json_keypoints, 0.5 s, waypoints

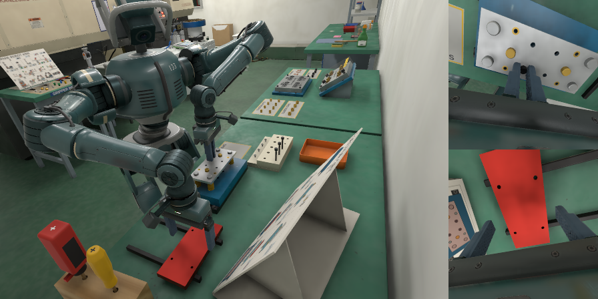R 564 -217 65, -1 1 -100, -92 -38 0, 100. L 364 9 105, 0 0 -100, 48 -88 0, 11. Base. Camera 963 -400 565, -67 53 -52, 65 75 -9
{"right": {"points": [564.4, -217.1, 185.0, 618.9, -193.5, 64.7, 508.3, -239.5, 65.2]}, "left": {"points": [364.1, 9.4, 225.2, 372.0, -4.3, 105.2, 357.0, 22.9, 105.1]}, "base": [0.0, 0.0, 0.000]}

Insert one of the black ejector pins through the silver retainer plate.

{"right": {"points": [564.5, -216.8, 185.1, 618.9, -193.2, 64.9, 508.4, -239.2, 65.4]}, "left": {"points": [364.1, 9.4, 225.6, 375.6, -10.9, 105.7, 353.4, 29.5, 105.6]}, "base": [-0.3, 0.1, 0.000]}
